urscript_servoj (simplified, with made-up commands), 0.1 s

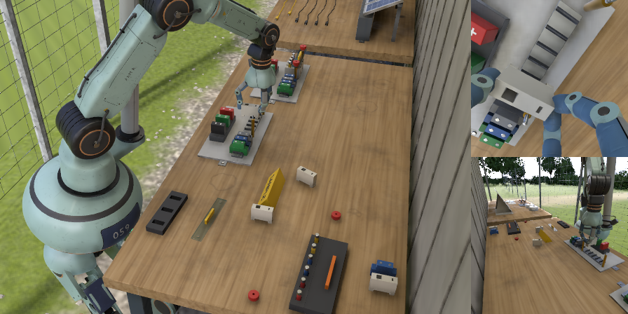R joints -70 29 91 -10 58 55, 171 500 94, -1 -1 -100, 94 35 -1, 35, tips 0 -60 146, 6 7 145, -5 6 145. Torso joints 228. Base. Camera 895 -664 935, -46 65 -60, 82 57 0
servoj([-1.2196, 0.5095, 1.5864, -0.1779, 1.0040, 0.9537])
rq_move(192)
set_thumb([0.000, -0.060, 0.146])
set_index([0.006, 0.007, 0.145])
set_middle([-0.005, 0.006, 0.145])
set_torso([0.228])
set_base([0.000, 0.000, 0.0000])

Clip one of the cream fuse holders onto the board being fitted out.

servoj([-1.2143, 0.5125, 1.6095, -0.1796, 0.9654, 0.9620])
rq_move(219)
set_thumb([0.000, -0.033, 0.144])
set_index([-0.016, -0.009, 0.127])
set_middle([0.015, -0.009, 0.127])
